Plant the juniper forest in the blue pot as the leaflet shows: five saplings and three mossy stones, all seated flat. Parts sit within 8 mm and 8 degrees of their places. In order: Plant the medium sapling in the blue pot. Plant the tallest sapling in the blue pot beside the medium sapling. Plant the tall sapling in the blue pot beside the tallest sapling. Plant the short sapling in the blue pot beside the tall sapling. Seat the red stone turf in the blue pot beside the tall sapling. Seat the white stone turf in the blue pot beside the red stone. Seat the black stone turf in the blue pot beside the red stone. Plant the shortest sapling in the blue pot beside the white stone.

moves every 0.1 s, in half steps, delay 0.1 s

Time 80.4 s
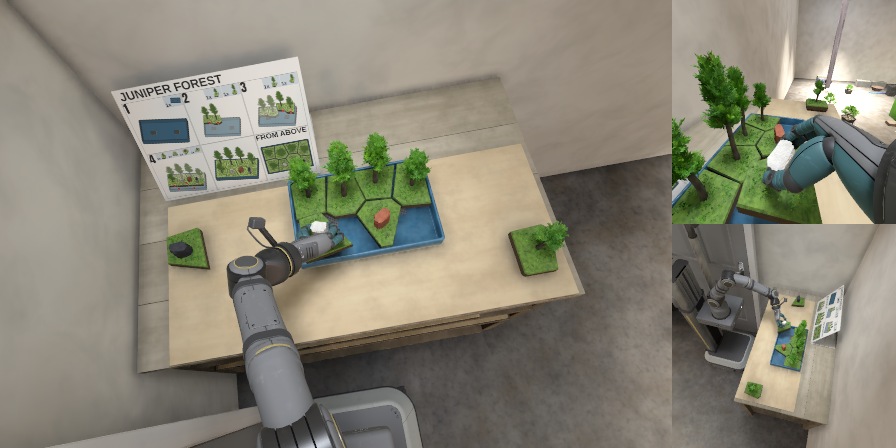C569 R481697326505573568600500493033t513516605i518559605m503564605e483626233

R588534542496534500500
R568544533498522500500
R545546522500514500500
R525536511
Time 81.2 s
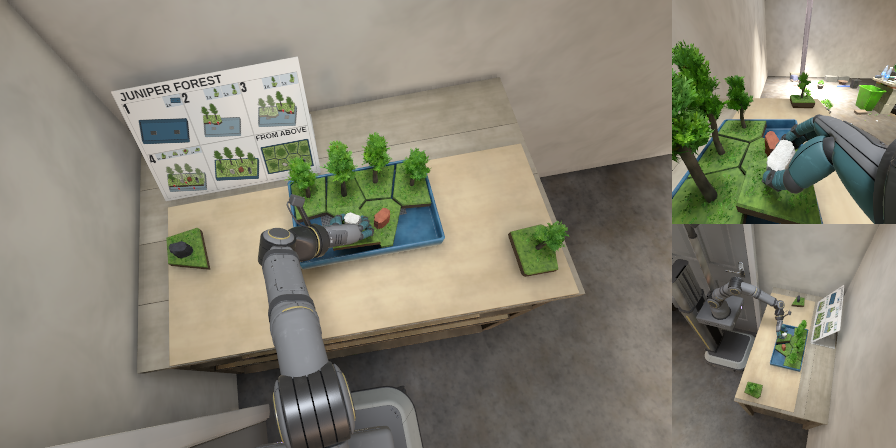C569 R495706332516574565597500476032t513516605i518559605m503564605e484633243

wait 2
R500500500496496502500
R500502500492494502500
R498504500490492502500
R498508500488492503500
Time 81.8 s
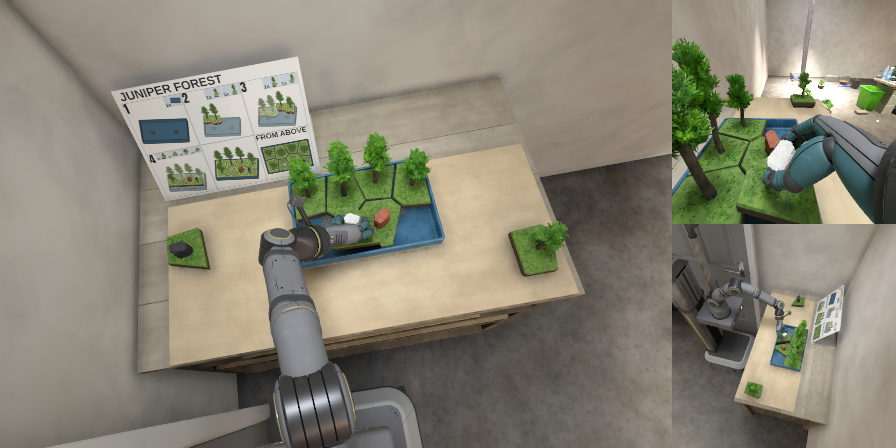C569 R494707332514575564597500478032t513516605i518559605m503564605e484633243

R498514498
R500520498494496502500
R500522498
R498522500
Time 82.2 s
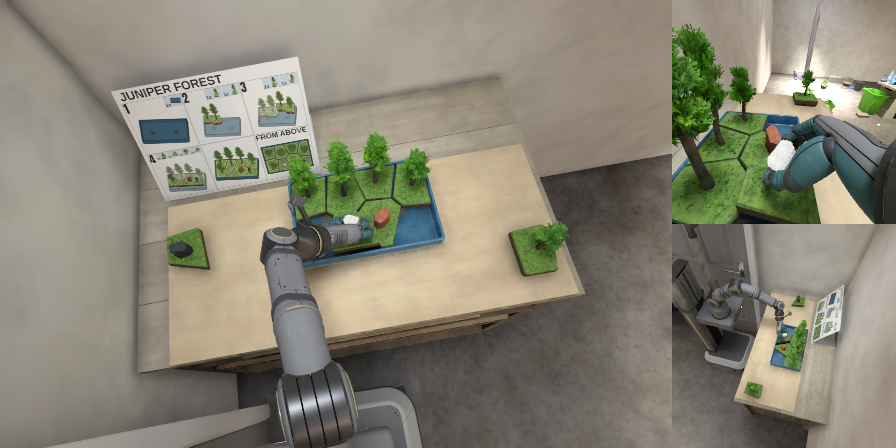C569 R494709332512578561598501481032t513516605i518559605m503564605e485634244

R498522500
R500522500
R502524500
R504524500
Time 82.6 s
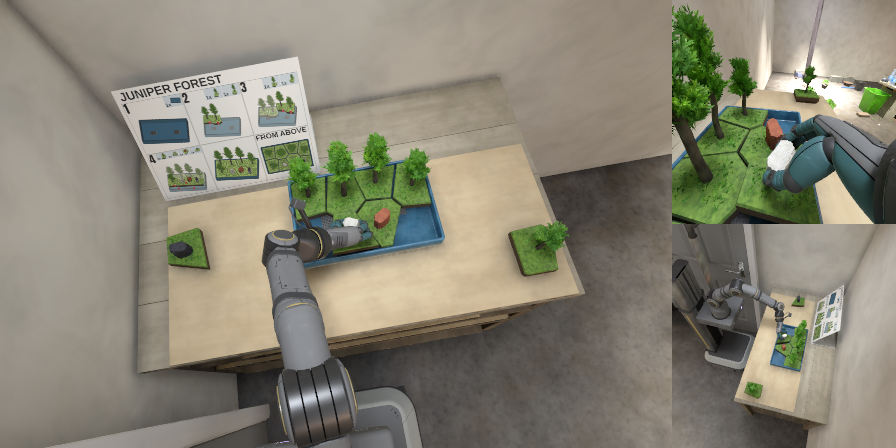C569 R494713332511578561598501481032t513516605i518559605m503564605e484635245

R504522500
R504518498
R504512498
R504508498
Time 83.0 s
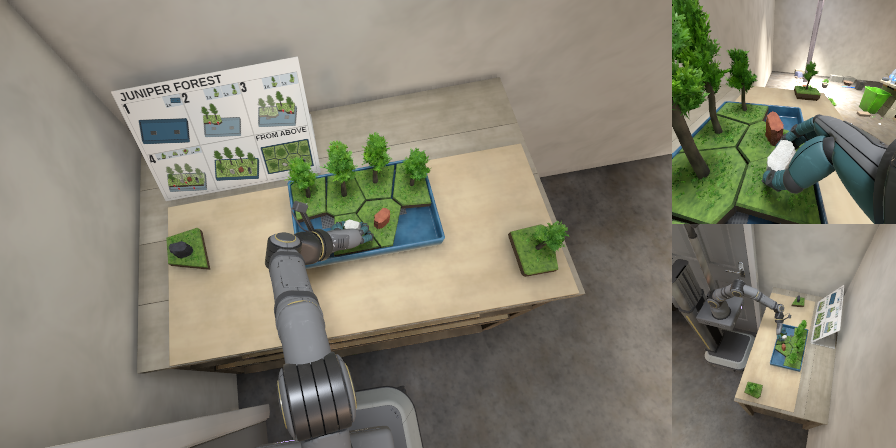C569 R494717332511578561598501481032t513516605i518559605m503564605e484637246

hold
hold
hold
R502502500t501513498i499493499m501495499
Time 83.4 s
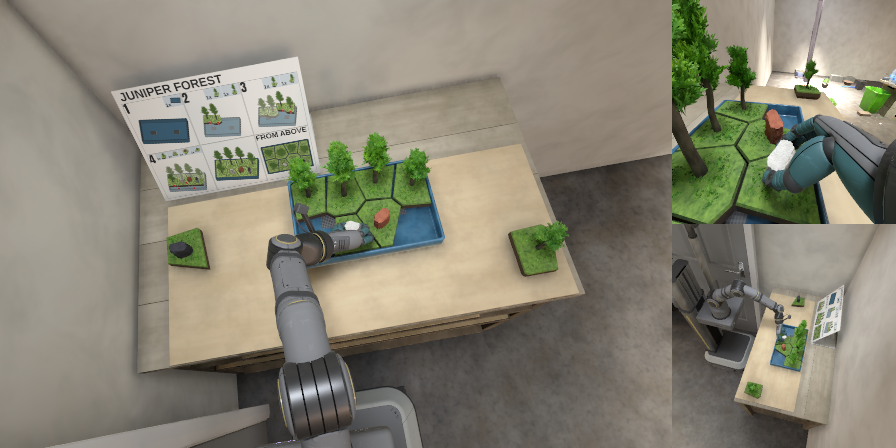C569 R494717332511578561598501481032t513516605i518558605m503564605e484637246

R502504500t499500500i500500501m500500501
Rt500499500i500501500m500501500
R502502500t500499500i500502500m500502500
R502500500t500499499i500502499m500502499
R500494496t500501500i500501500m500501500
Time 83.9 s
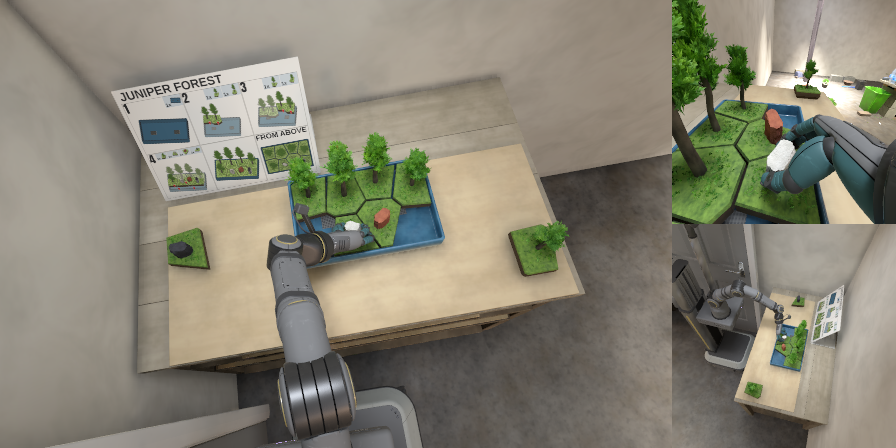C569 R494718332511578561598501481037t514514605i518560605m503566605e484637246

R497480480t500494500i500507500m500505500
R490466460502498500500t499494500m500504500
R477454433502488500500t499496500m500502500
R464448418504478500500t499500500i499503500
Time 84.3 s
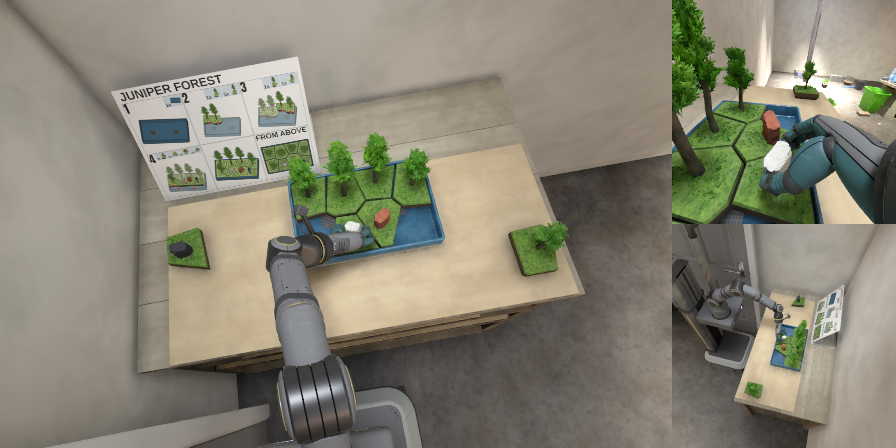C569 R494715329511578561598501481047t513509605i518566605m503570605e484633242

R454454416506464500500m500499500
R452462424508456500500
R451474436508450500500
R451482446510446500500
